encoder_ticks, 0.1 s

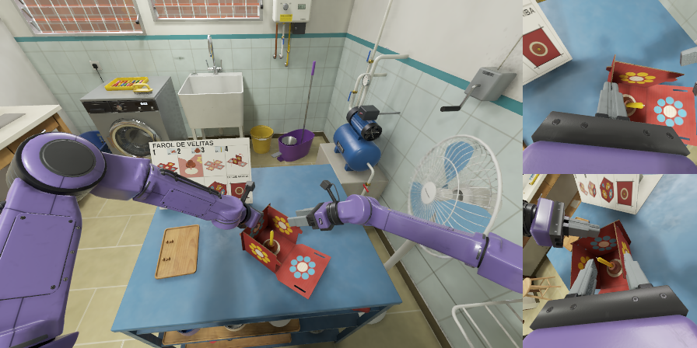R joints 84 51 76 100 116 32 -36, 546 -70 952, 23 76 -60, 80 -51 -33, 50. L joints 118 19 33 106 31 23 92, 570 60 919, 55 -34 -76, -54 -84 -1, 1. Torso joints 796. Base. Camera 134 9 1518, 74 7 -67, 9 -100 0
3003,2633,2913,3188,3367,2412,1643,50,3393,2262,2429,3255,2405,2313,3095,1,796,0,0,2048

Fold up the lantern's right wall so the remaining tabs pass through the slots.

3011,2762,2886,3303,3323,2381,1620,50,3395,2258,2426,3254,2410,2313,3094,0,796,0,0,2048
